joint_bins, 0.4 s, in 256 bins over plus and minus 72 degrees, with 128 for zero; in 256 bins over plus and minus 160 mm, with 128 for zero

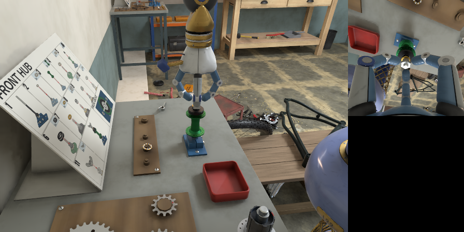R joints -93 -28 -126 109 -26 58 94, 361 -292 139, 0 1 -100, -44 -90 -1, 28, tips 0 -22 133, 19 11 132, -19 11 132. Torso joints 489. Base. Camera 619 215 451, -31 -79 -53, -93 37 -1

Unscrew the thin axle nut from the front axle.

130 128 130 129 127 127 187 31 128 129 128 124 126 128 132 126 128 128 128 128 128
